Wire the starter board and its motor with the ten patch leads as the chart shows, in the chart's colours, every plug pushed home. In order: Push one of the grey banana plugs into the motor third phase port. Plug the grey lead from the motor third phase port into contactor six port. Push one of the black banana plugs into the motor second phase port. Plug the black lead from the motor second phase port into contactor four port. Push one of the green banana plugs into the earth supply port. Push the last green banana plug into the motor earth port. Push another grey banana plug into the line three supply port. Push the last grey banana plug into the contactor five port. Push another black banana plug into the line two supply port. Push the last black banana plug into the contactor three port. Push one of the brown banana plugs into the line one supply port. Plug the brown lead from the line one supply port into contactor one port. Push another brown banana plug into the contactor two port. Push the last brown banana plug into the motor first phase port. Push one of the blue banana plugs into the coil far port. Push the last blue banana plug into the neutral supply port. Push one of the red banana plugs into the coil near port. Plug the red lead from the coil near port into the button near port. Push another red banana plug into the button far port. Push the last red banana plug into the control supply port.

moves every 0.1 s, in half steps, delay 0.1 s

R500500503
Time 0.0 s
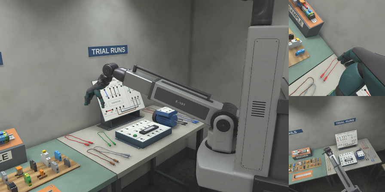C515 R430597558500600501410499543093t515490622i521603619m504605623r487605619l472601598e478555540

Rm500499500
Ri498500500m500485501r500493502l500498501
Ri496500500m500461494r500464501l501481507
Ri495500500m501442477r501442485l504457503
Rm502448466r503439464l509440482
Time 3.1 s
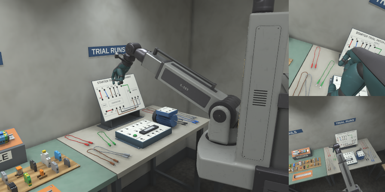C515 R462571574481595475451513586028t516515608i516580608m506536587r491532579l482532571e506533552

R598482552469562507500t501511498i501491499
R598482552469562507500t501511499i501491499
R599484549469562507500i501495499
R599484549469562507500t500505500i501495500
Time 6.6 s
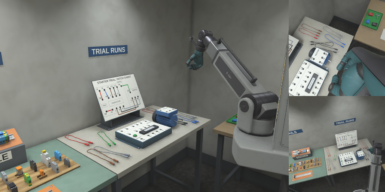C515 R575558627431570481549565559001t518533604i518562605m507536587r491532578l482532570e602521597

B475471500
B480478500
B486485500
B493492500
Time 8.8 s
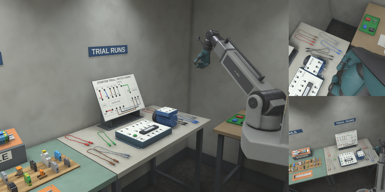C515 R586557642431570481549564559001t518533604i518562605m507536587r491532578l482532570e616521615

B524471500
B514483500
hold
hold
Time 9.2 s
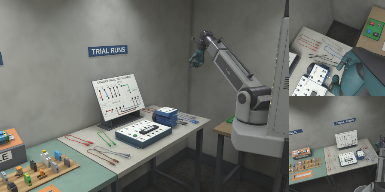C515 R582558660431570481549565558001t518533604i518562605m507536587r491532578l482532570e612521630

hold
hold
hold
hold
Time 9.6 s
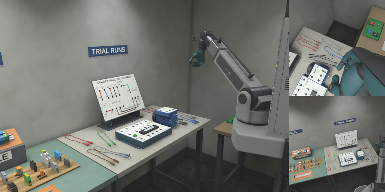C515 R582557658431570481549565559001t518533604i518562605m507536587r491532578l482532570e612521629

hold
hold
R504534520496496498500
R510568541493488495500
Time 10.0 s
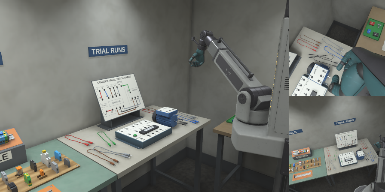C515 R582558659431570481549565559001t518533604i518562605m507536587r491532578l482532570e612521630

R512580552494468492500
R512574552498448491500
R509568549499436493500
R507564543502434496500
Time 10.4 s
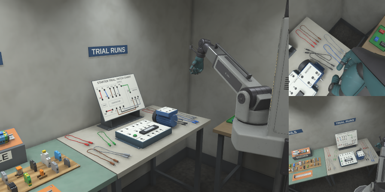C515 R586575668443572460534565568001t518533604i518562605m507536587r491532578l482532570e614532644

R504560540503436500500
R503560539504434502500
R505560537505434503500
R505560537505436506500
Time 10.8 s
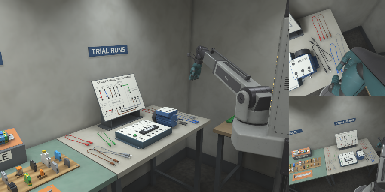C515 R588586675466572440502564577001t518533604i518562605m507536587r491532578l482532570e614542661

R506558536506436508500
R505558535508436509500
R505558535507436512500
R505556535509436514500
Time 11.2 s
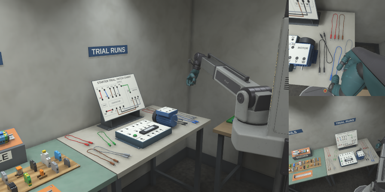C515 R591601684496574433457559568001t518533604i518562605m507536587r491532578l482532570e613553675

R506556533510438515500
R507556531513440516500
R507554528522444518500
R506550526531452519500
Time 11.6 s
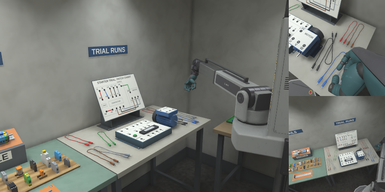C515 R593614692517580442424548544001t518533604i518562605m507536587r491532578l482532570e613564686

R508546522541460519500
R508546519549464519500
R509550518549460517500
R510556522546454512500
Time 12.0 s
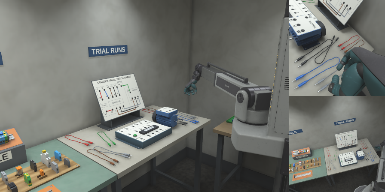C515 R595625698518595475407525528001t518533604i518562605m507536587r491532578l482532570e617572682

R510560528535448508500
R510564528522440505500
R509562527509436505500
R507558525499436506500
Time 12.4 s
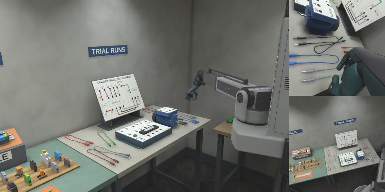C515 R598638704516599504402516493001t518533604i518562605m507536587r491532578l482532570e621583682

R508554522491438508500
R508552522485440510500
R508560519483448511500
R505568516486460511500
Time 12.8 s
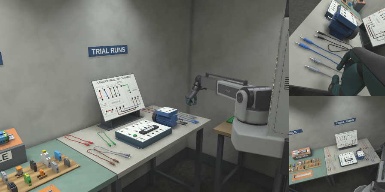C515 R600650709508600502414507449001t518533604i518562605m507536587r491532578l482532570e621595699

R503564510491478508500
R501554504
R497532500497500500500
hold
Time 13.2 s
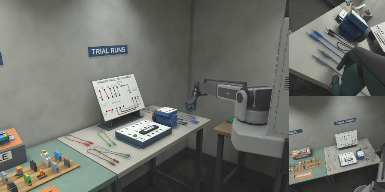C515 R600663711503600496422500437001t518533604i518562605m507536587r491532578l482532570e621610708

hold
R499498498502500499500
hold
R499500498
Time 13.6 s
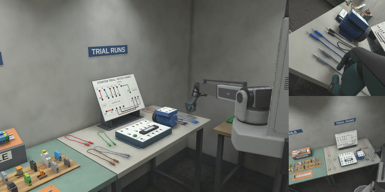C515 R600663711503600496422500437001t518533604i518562605m507536587r491532578l482532570e621611709

R497504490
R495510478499498498500
R493512472
R493512472499498498500
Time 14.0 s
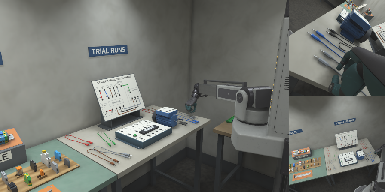C515 R600665708504600496423500436001t518533604i518562605m507536587r491532578l482532570e621611706

R494512474499498498500
R496512475
R496516480
R498518488
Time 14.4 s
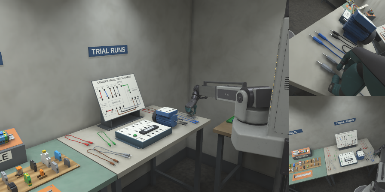C515 R599668702505600495423500436001t518533604i518562605m507536587r491532578l482532570e619614701

R499518496
R499516498
R497512500
R497508500
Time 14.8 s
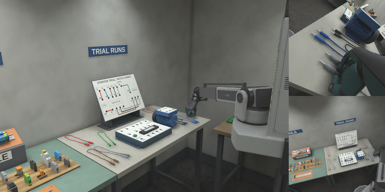C515 R599671701505600495423500436001t518533604i518562605m507536587r491532578l482532570e620617700

Rt500502500i500498500
R498504501t500505500i500496499
hold
Ri501496500
Rt500502501i501496500
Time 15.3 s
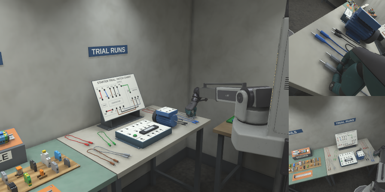C515 R599672701505600495423500436000t518536603i519559603m507536587r491532578l482532570e619618700

Ri501496500
Rt500502501i500496499
Rt500503501i499500500
hold
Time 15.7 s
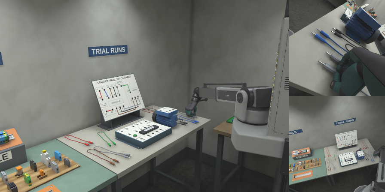C515 R599672701505600495423500436000t518539603i520555603m507536587r491532578l482532570e619618700

Rt500503501i500501500
hold
Rt500503501
hold
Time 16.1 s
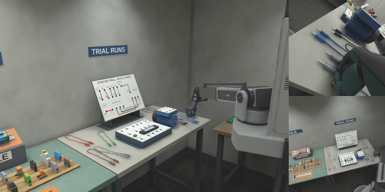C515 R599672701505600495423500436000t517541604i519556604m507536587r491532578l482532570e619618700

Rt500502500
hold
hold
hold
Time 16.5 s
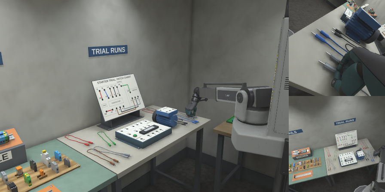C515 R599672701504600495423500436000t517543604i519556604m507536587r491532578l482532570e619618700

Rt500498499i500498498m500500499
Rt501501498i501495497m500499497r500499496l501500498
Rt501504497i501494496m500498496l502499496
Rm500498496r500499496
R498494501t500502499i501497498m500498496r500499496l502500496
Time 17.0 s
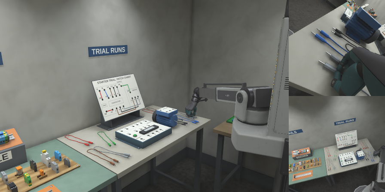C515 R599672701505600495423500436000t518542602i520555602m507535585r491531576l482532568e619618700

R497488500t500501500i500498499m500498496r500499496l501499496
R499480498m500499496r500499496
R499474498t500501500m500499496r500499496l501500497
R497472500m500500497r500499496
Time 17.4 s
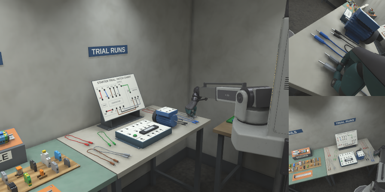C515 R599670701505600495423500436000t518542603i519555603m507533580r492530572l483530563e619616700

R497474500r500500497l501501500
R497484500
Rl500500501
hold
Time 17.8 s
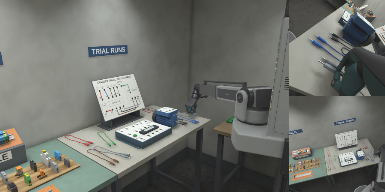C515 R599665701505600495423500436000t518541603i519555603m507533577r492529569l483531561e619611700

hold
R493472495502502499500
R486446486507508499500
R475438472520526496500
R465442464532544495500
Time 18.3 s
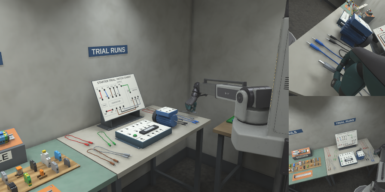C515 R598659700505600497422502438000t518541603i519555603m507533577r492529569l483531561e619606697

R460448457538552493500
R460454457539554491500t500502499i501497498m500500498r500500498l501500500
R459456459541554493500t500503499i501496498m500500497r500500496l501500499
R459458459541554493500t500503498m500499496l501500498
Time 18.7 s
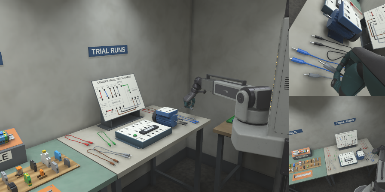C515 R591648693513597520406519472000t518541603i519555603m507533577r492529569l483531561e615593670

R457460460542554492500t500504498i501495497m500500496r500500496l501500497
R456462458542556492500t500505497r500500496
R455462460541554493500i501495496m500500497
R453462461542554492500
